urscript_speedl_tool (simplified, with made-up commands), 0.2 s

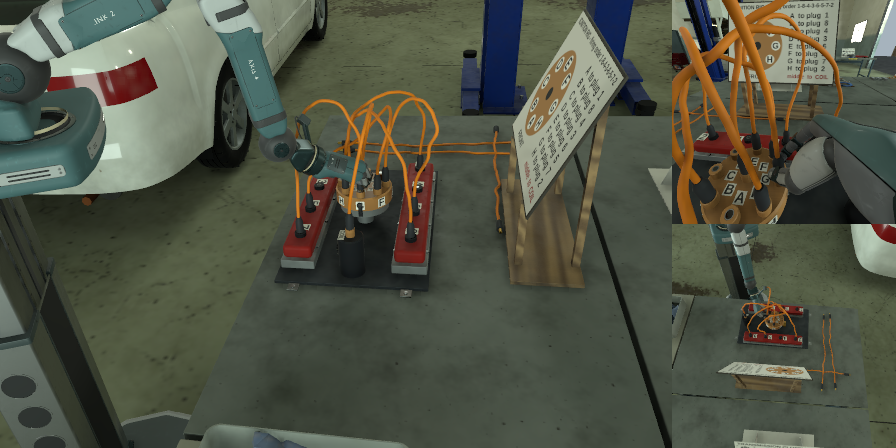R 4 667 1190, 25 77 59, 92 1 -40, 2, tips 16 35 124, 17 60 125, 7 45 63. Base. Camera 1660, -4 55 84, 100 7 0

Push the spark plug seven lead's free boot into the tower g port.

speedl(in_tool([-0.012, -0.006, 0.012, 0.00, 0.00, 0.00]), a=5)
rq_move(255)
set_thumb([-0.002, -0.010, 0.005])
set_index([0.000, 0.005, 0.003])
set_middle([0.000, 0.000, 0.000])
set_base([0.000, 0.000, 0.00])
